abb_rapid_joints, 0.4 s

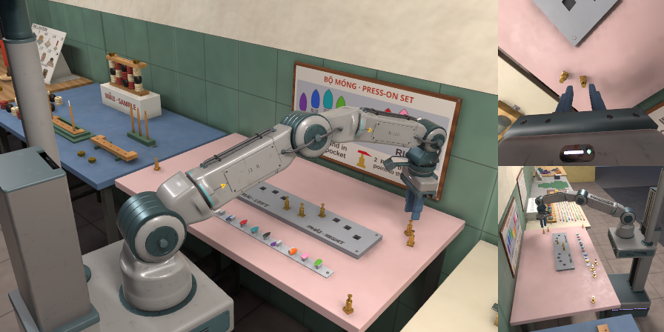R joints 9 65 -15 42 14 75 12, 744 -168 900, -1 1 -100, 51 86 0, 30. Torso joints 500. Base. Camera -279 -731 1581, 56 70 -45, 78 -63 1
MoveAbsJ [8.9,64.6,-14.7,41.7,13.9,75.2,12.0], vmax, fine, tool0;
g_MoveTo 30.0;
Set_torso [499.7];
Set_base [0.0,0.0,0.0];

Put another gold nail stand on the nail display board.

MoveAbsJ [8.7,65.2,-14.7,42.5,13.9,73.4,12.3], vmax, fine, tool0;
Set_base [0.1,0.0,0.0];
